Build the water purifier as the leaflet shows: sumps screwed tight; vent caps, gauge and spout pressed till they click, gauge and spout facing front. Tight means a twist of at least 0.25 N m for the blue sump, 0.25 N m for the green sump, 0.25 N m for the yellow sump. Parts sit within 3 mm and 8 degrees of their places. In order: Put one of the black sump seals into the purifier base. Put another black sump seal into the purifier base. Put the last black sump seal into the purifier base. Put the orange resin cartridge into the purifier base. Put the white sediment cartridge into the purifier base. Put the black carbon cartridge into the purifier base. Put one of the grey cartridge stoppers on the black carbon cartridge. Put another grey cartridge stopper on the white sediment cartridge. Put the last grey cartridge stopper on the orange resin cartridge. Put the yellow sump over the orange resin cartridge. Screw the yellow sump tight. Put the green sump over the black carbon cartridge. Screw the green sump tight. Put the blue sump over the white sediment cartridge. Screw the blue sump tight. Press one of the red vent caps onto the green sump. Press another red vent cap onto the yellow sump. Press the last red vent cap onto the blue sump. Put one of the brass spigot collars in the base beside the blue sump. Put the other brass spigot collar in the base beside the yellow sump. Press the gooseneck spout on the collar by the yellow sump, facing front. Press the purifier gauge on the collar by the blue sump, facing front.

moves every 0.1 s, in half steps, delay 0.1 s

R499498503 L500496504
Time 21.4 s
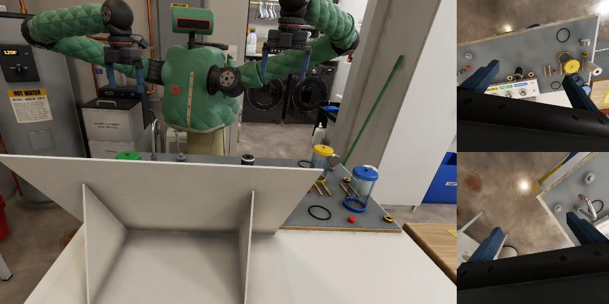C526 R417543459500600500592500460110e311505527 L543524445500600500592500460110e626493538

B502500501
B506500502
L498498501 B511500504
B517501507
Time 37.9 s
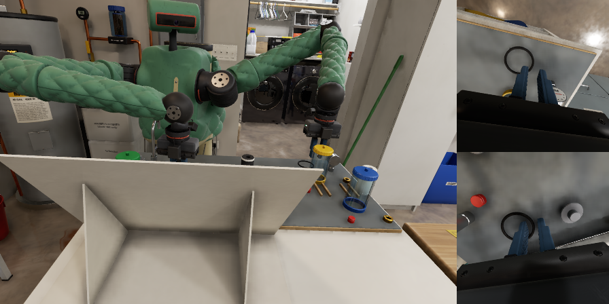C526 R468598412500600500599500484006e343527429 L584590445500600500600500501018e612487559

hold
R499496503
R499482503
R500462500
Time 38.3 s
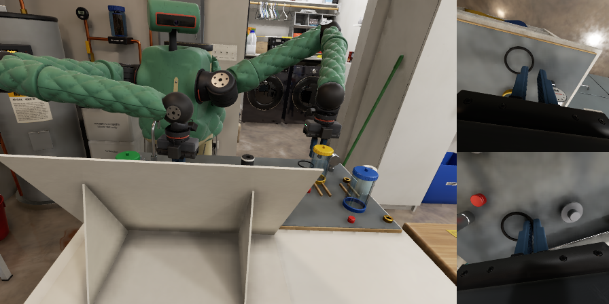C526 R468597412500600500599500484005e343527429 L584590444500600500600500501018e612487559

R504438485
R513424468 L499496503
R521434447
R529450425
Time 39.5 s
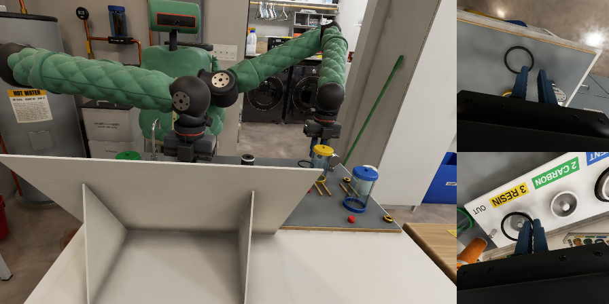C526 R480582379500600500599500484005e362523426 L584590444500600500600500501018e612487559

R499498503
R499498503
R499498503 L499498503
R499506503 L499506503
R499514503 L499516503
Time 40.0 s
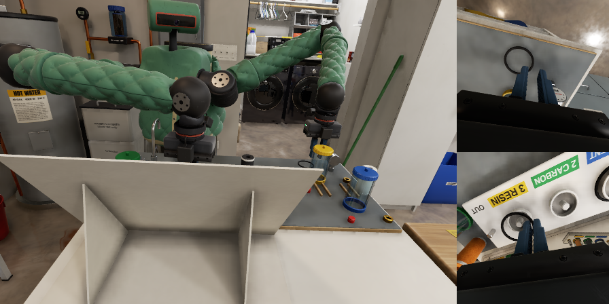C526 R481583379500600500599500484005e363523426 L584590445500600500600500501018e612487559

R499516503 L497526503
R499512503 L497528503
R500508504 L499522503
R500504504 L500512504
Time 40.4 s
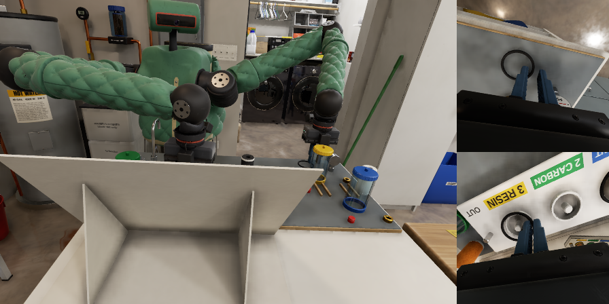C526 R481587379500600500599500484005e363525425 L583597445500600500600500501018e613488557

L499504503
L497500503
hold
L499498503
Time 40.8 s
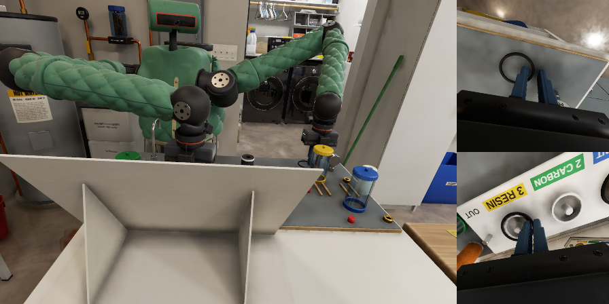C526 R481587379500600500599500484005e363525425 L583598445500600500600500501018e614488556

L501498502500500500482
hold
L498496501
hold
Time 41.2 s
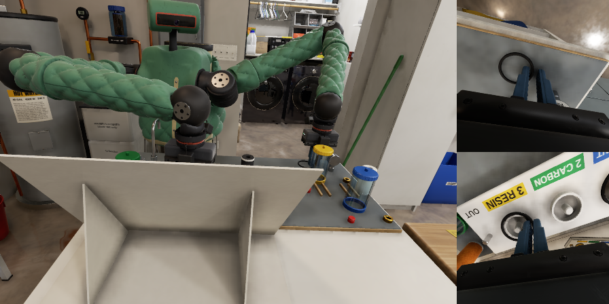C526 R481587379500600500599500484005e363525425 L584598445500600500600500501004e614488555

hold
hold
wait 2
R499498503500502500510
R499498503500502500508
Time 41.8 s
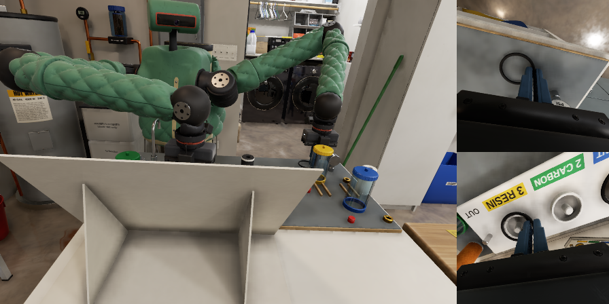C526 R481587379500600500599500484005e363525425 L584598445500600500600500501005e614488555

hold
hold
R496486502 L497488503
R496468502 L496470502
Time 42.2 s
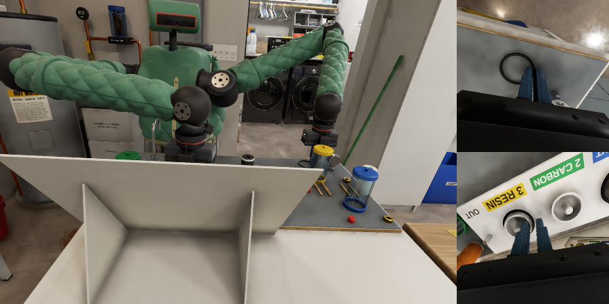C526 R481587379500600500599500483013e363525425 L583598445500600500600500501005e614488555

R492442501 L486448493
R481414502 L471428482
R460402498498500501540 L454426468e514510461
R439408494500500500540 L437438455
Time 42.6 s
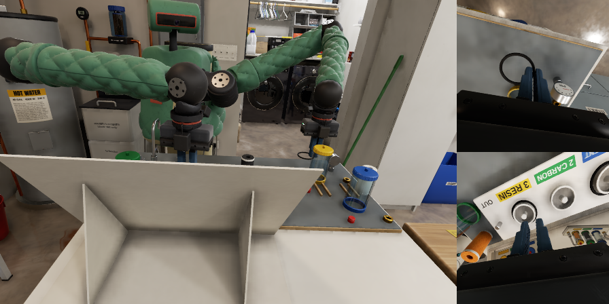C526 R478573379500600500599500483013e361520427 L579586441500600500600500501005e613486556

R420426491500500500540 L425452443
R403444487 L421462438
R392456487 L417470438
R391466490e428490524 L416476440
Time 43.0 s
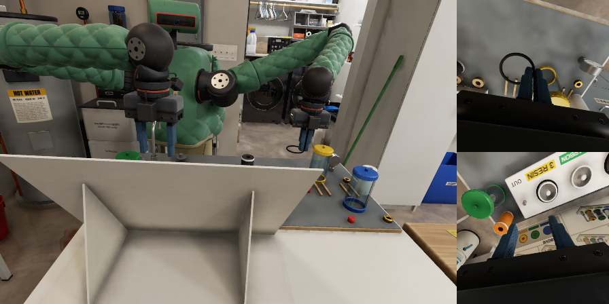C526 R460559376500600500599500483054e348513431 L564577429500600500600500501005e617490542

R394468491 L415480439
R407474492 L418484440
R430482493 L426490445
R462490497 L442494455
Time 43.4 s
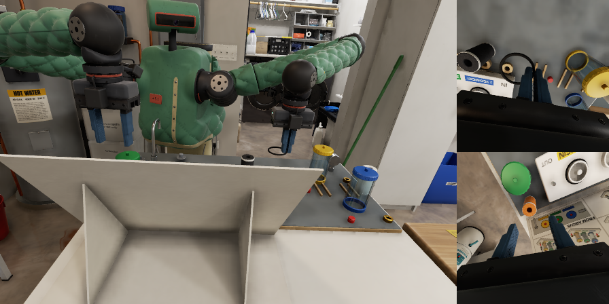C526 R439553373500600499599500483054e331510437 L546573415500600500600500501005e622500518

R478492501 L452494464
R484490503 L454494470
R488492503 L459494474e506590417
L470496480e504584433
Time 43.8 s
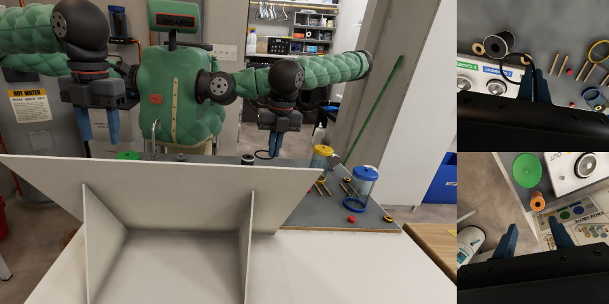C526 R434552372500600500599500483054e327510439 L535573407500600500600500501005e624513499

L478498483e492528451
L476496484e483468466
R495496504 L472496486e473426472
L472496486e467416475
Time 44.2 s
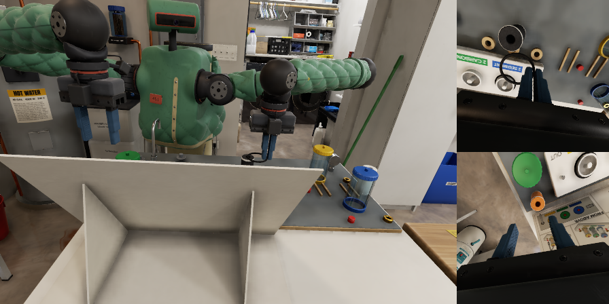C526 R434552372500600500599500483054e326510439 L530573402500600500600500501005e623519489

L470496480e459406470
R501498502 L458498468e444396455
L445498458
L436504453
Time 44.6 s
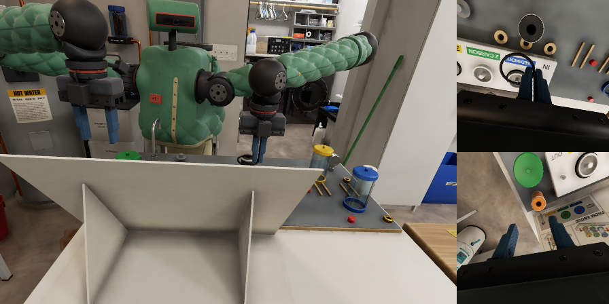C526 R434552372500600500599500483054e326510439 L520573395501600500600499501005e611494480

L430508447
L428516448
L435526454
L451532467
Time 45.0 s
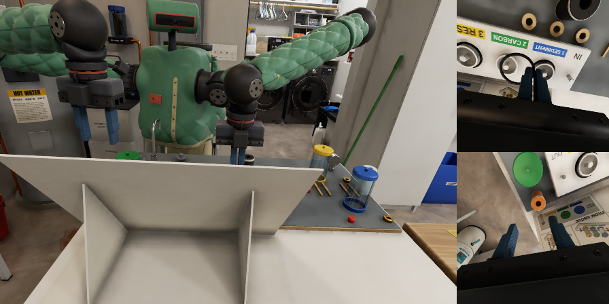C526 R434552372500600500599500483054e326510439 L507576384501600500600499501005e599484467

L473530483
L491520495
hold
hold
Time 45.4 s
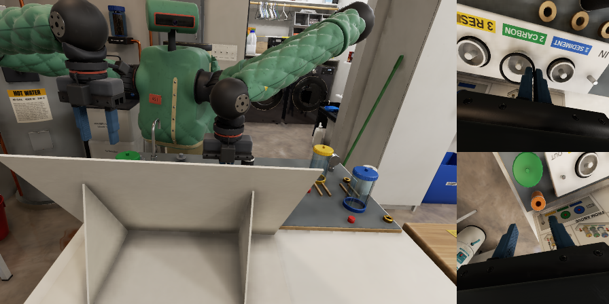C526 R434552372500600500599500483054e327510439 L502583380500600500600500501005e592482459

hold
hold
hold
L499506503
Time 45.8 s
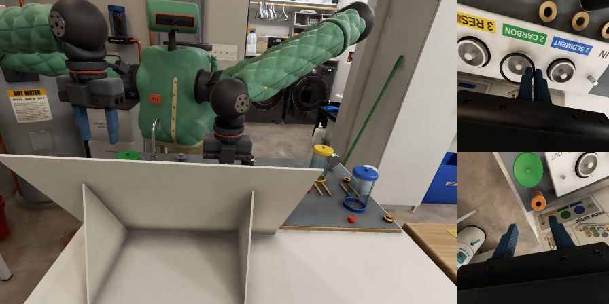C526 R433552372500600500599500483054e326510439 L502583380500600500600500501005e592482459

L501514502
L501514502
L499512503
L497508503
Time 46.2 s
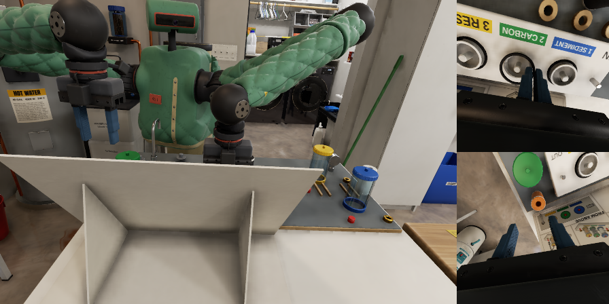C526 R434552372500600500599500483054e326510439 L502586380500600500600500501005e591483457

L497504503
hold
hold
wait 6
L500496504500500500510
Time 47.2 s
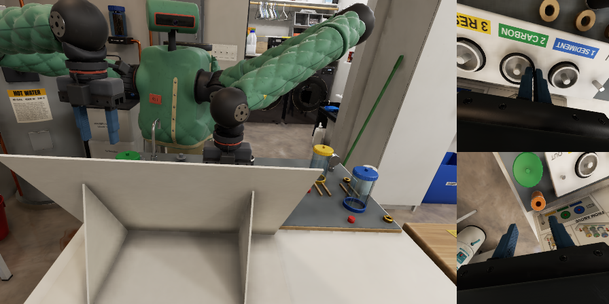C526 R434552372500600500599500483054e326510439 L502587380500600500600500501005e591483457

L500496504500500500508
L499496503
hold
R499502503500498500500 L499486503
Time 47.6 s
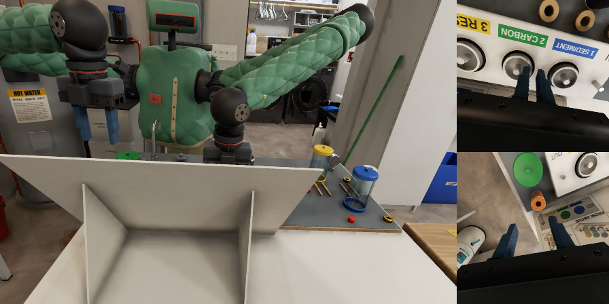C526 R434552372500600500599500483054e326510439 L502587380500600500600500501013e591483457

R503514503500496500500 L502466504
R508534503500492500500 L525454509
R512556503500484500500 L564452516
R515564504500480500500 L593458523500500500540
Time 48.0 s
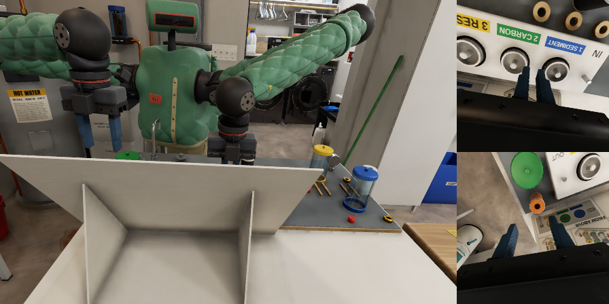C526 R435560372500600500600500490054e327515437 L509579382500600500600500501013e598485465

R512558503500482500500e513540484 L602466526500500500540
R505546502500488500500e509528490 L601474527502500499540
R501528502499492498500 L593478523501500497529
R499516503 L586482522
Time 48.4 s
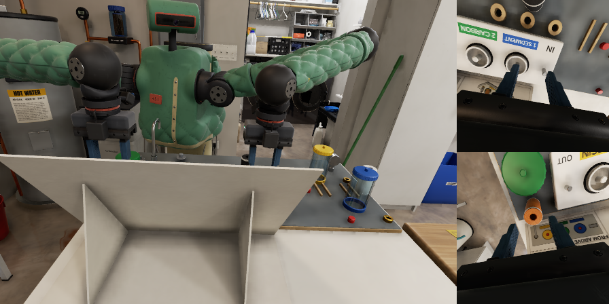C526 R437570372500600500600500500054e328519436 L528574386499600500600501501053e610496477

R497506503 L574484520
L562488517e534576524
L555490516e523548523
L556490515e507492532
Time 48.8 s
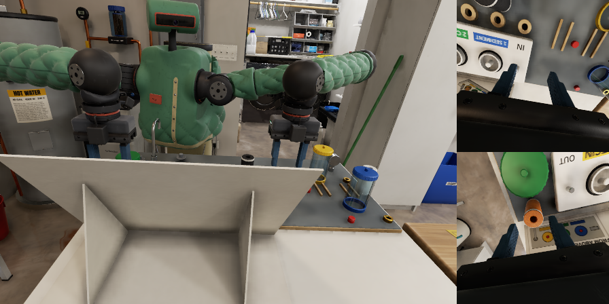C526 R437572373500600500600500501054e327521436 L543572390499600500600501501054e621513488

L564486518e494434548
L576486524e486412558
R497496503 L587484526e488432559
L600484525e497466558
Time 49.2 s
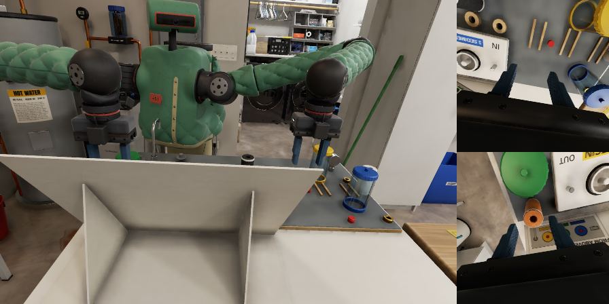C526 R437572373500600500600500501054e327520436 L558570393500600500600500501054e621503501

L609486525e499480555
L611490526e498482551
L609490525
L605492527
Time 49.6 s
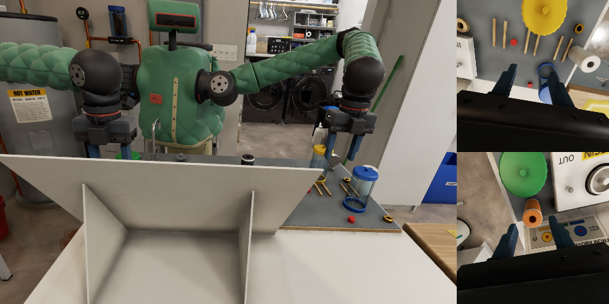C526 R438572372500600500600500501054e327521436 L582568398499600500600501501054e620494517

L601496527
L593504525
L573512519
L547516513e512526497
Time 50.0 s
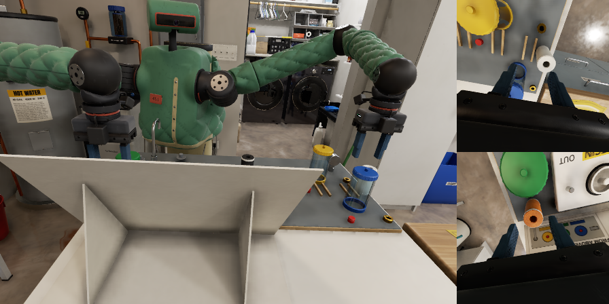C526 R437572372500600500600500501054e327521436 L603569403500600500600500501054e619492528

L522514506e513528490
hold
L499500503
hold
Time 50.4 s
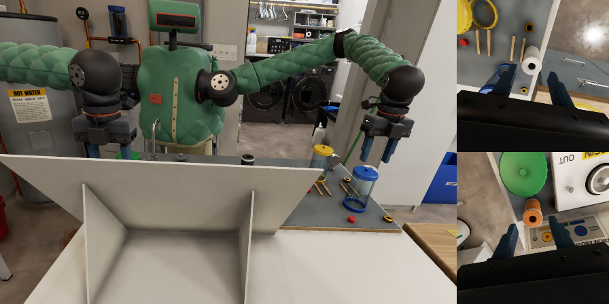C526 R438572372500600500600500501054e327521436 L608572404500600500600500501054e620495530

hold
R499510503
R499524503
R499536503
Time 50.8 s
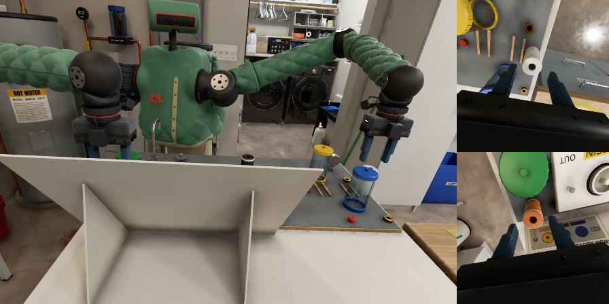C526 R437574372500600500600500501054e327521436 L608572404500600500600500501054e620495530

R499540503
R499534503
R499518503
R499506503
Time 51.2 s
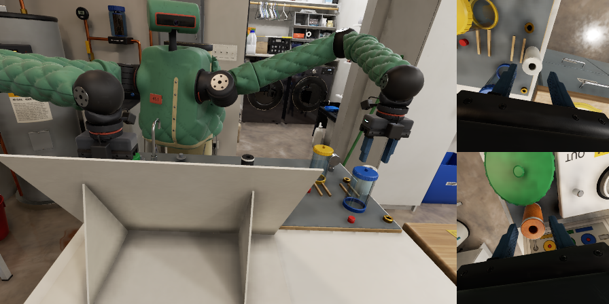C526 R437582372500600500600500501054e327526435 L608572404500600500600500501054e620495529

R499502503
hold
R499498503500500500460
R499496503500500500460
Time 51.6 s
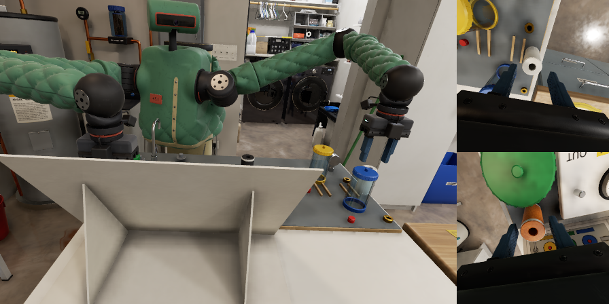C526 R437583372500600500600500501054e327527435 L608572404500600500600500501054e620495530

R499496503500500500460
R499496503500500500490
R499494503500500500490
R499480503500500500490
R502460504
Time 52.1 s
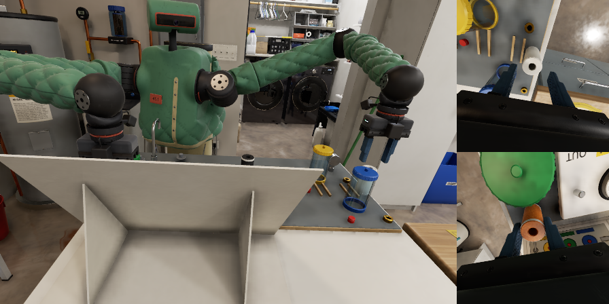C526 R438583372500600500600500501037e327527435 L608572404500600500600500501054e620495529

R518436507
R538422512
R564428518
R585448520e580470479
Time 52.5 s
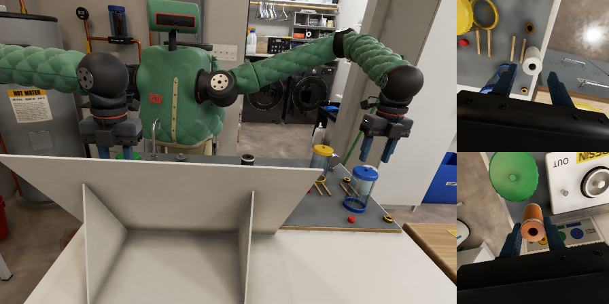C526 R443569374500600500600500501037e334519433 L608572404500600500600500501054e620495530

R598470521 L499496503
R596484522
R586496522
R573500519
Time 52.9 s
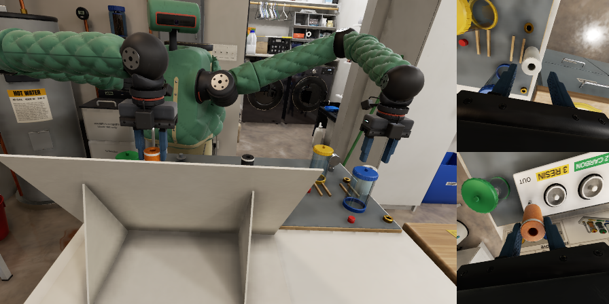C526 R462564377499600500600501501037e347515430 L608572404500600500600500501054e620494529

R547506513
R528510510
R511506504
R502500504
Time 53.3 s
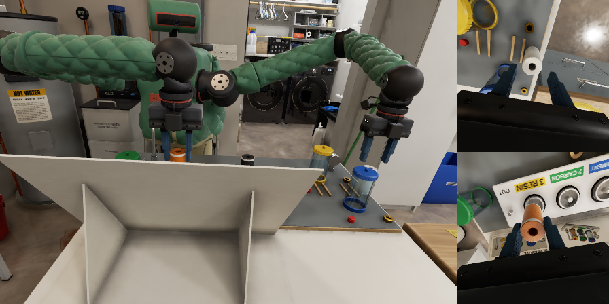C526 R474566380500600500600500501037e357516428 L608572404500600500600500501054e620494529

hold
hold
R499504503 L499510503
R499510503 L496524502
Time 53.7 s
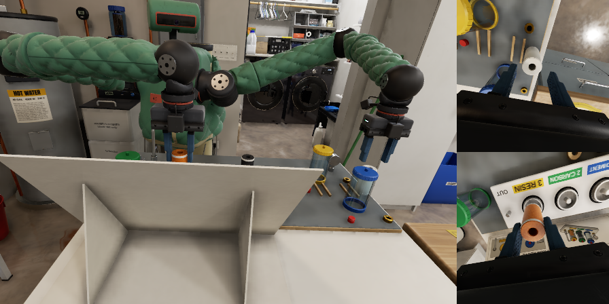C526 R474566380500600500600500501037e357516428 L608572404500600500600500501054e620494530

R499516503498498501500 L496536502
R498518501 L499540503
R497520503500500500500 L499532503
R498520505 L499518503
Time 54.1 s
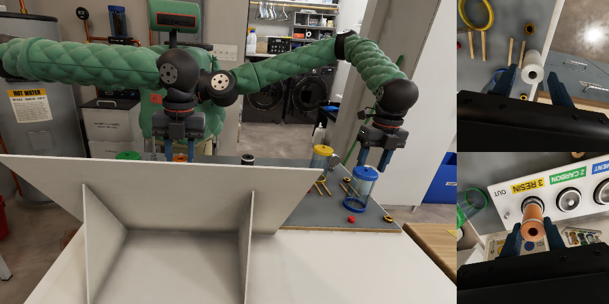C526 R474571380499600500600501501037e356519427 L608581404500600500600500501054e621496528

R499518503 L499506503
R499512503 L499500503498498501460
R499506503 L499498503498498501460
L500496504500500500460
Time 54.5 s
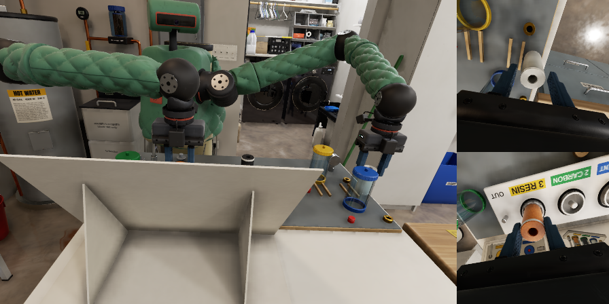C526 R474574380500600500600500501037e356520427 L608583404500600500600500502050e621497528

R499498503 L499496503500500500461
hold
L497496503
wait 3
R497498503500500500513
hold
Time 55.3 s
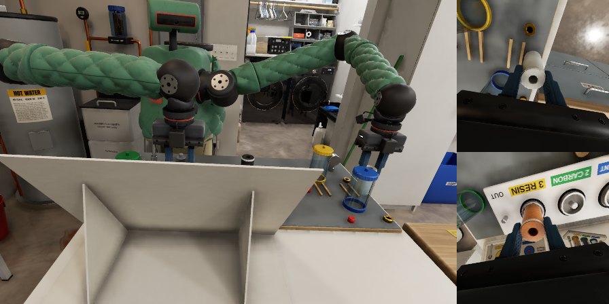C526 R474575380500600500600500501037e356521427 L608583404500600500600500502036e621497528

hold
hold
hold
hold
R499486503 L497486503
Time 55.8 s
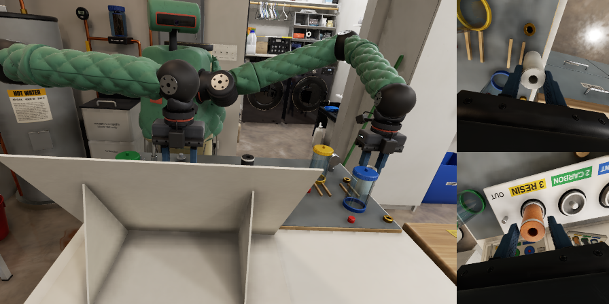C526 R474575380500600500600500501050e356521427 L608583404500600500600500502036e621497528

R499468503 L494466502
R493440505499496498500 L475448502
R482416514498488496500e491468510 L442438503
R460416528496480495500e465470515 L413440505
